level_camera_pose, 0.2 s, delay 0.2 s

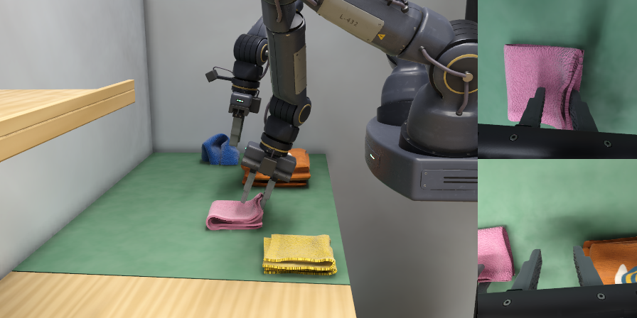R -15 267 1237, -20 98 2, 12 0 99, 41. L 26 368 1059, -35 93 4, 93 36 -9, 31. Base. Camera 1192, 0 25 97, 100 2 0
R496567559480598502512500599041 L506592515465593504593536491031 B500500500

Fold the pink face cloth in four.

L507592515468595504594532491046
